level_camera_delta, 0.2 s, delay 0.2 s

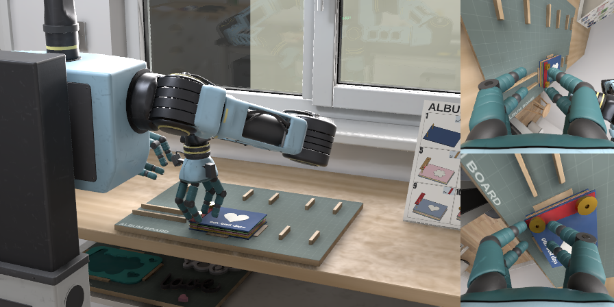R -71 656 1624, 5 100 -5, 74 0 67, 31, tips 18 -23 131, 19 23 131, -19 24 131, -19 -23 131. L -176 597 1789, 73 62 -29, 55 -78 -29, 31, tips 19 23 131, 19 -24 131, -19 -24 131, -19 24 131. Base. Camera 1513, 0 30 95, 100 1 0

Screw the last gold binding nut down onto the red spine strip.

R506500517500377500499t500499500i500500500m500500500r500500500 L500500500500500500501t500501500i500500500m500499500r500500500 B500500500
